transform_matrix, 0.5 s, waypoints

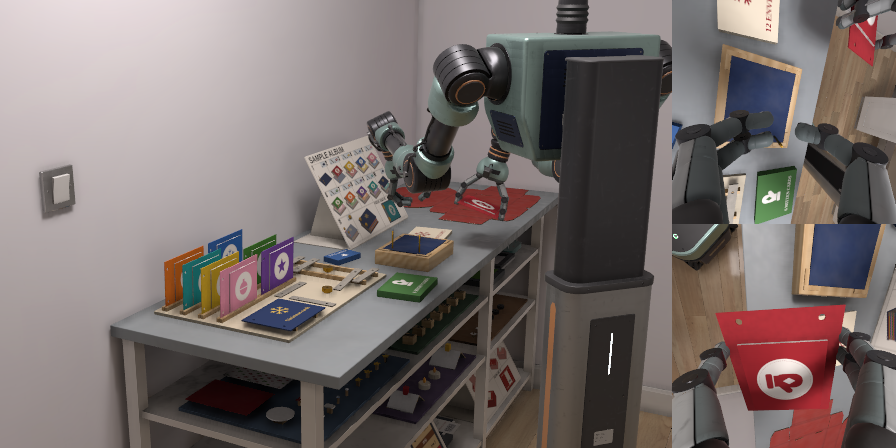R 610 -91 132, 14 26 -96, 61 73 29, 115, tips 0 -68 146, 12 63 147, -12 64 147. L 590 114 165, -2 -42 -91, -57 -74 35, 21, tips 0 20 130, 12 -18 130, -12 -18 130. Base. Camera -1563 1029 741, 92 -29 -26, -30 -95 0
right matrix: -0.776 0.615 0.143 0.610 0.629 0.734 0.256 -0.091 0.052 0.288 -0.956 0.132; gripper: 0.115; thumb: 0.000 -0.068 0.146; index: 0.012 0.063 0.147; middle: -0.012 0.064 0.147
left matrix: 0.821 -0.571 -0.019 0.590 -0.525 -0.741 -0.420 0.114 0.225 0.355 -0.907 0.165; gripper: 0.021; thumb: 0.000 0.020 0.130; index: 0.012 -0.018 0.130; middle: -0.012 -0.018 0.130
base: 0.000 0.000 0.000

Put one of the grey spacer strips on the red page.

right matrix: -0.432 0.902 0.007 0.621 0.902 0.432 0.000 -0.124 -0.003 0.007 -1.000 0.120; gripper: 0.100; thumb: 0.000 -0.055 0.149; index: 0.012 0.053 0.149; middle: -0.012 0.053 0.149
left matrix: 0.478 -0.878 -0.019 0.558 -0.877 -0.476 -0.064 0.161 0.047 0.047 -0.998 0.114; gripper: 0.020
